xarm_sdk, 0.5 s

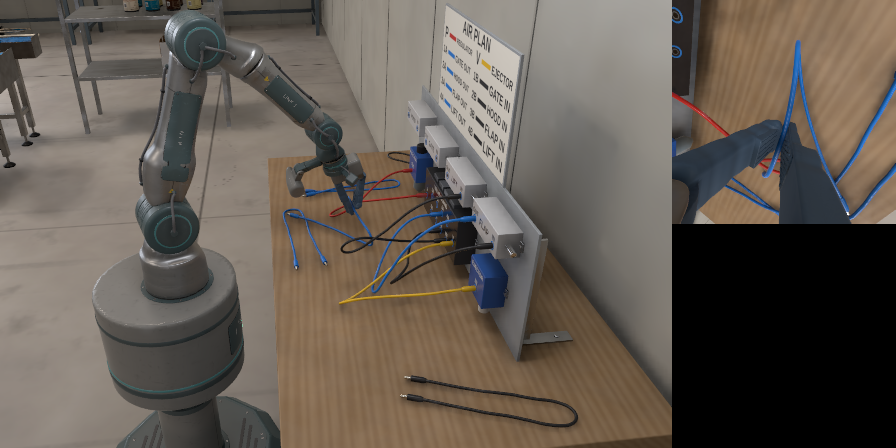R 462 214 883, 29 16 -94, -93 -18 -31, 5. Base. Camera 415 -1222 1663, 0 87 -50, 100 -1 -1
arm.set_servo_cartesian([462.4, 213.9, 883.3, -161.7, 5.6, -77.0])
arm.set_gripper_position(47)
base.move(0.0, 0.0, 0.0)

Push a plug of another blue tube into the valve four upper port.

arm.set_servo_cartesian([463.7, 216.2, 880.6, -161.8, 5.6, -77.0])
arm.set_gripper_position(57)
base.move(0.1, 0.0, 0.0)
